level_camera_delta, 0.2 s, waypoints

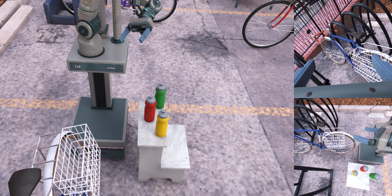R -37 582 1005, -43 33 -84, -77 35 53, 110. Camera 1787, 4 68 73, 100 -6 0

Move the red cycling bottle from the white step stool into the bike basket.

R500500500500500500494
